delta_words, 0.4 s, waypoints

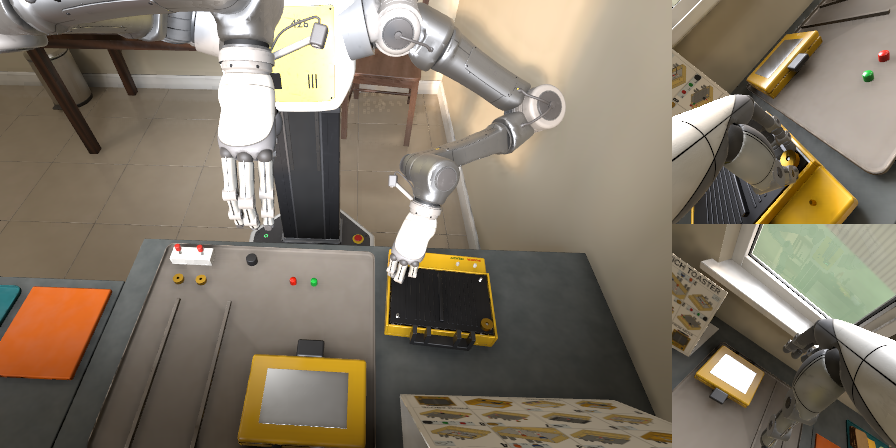R -95 393 393, 0 100 0, -4 0 -100, 104, tips 9 -10 133, 25 112 135, 7 113 135, -11 113 131. L 143 769 503, 1 100 0, 41 0 91, 17, tips 15 -32 134, 26 -65 136, 7 -64 135, -10 -44 68. Base. Camera 836, 0 77 64, 100 0 0

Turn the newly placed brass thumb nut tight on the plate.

R left 1 near 1 tipaway 0 L down 1 tipaway 1 cw 46 tipleft 1 close 15t501493499i499505498m500503499r500499497 B500500500
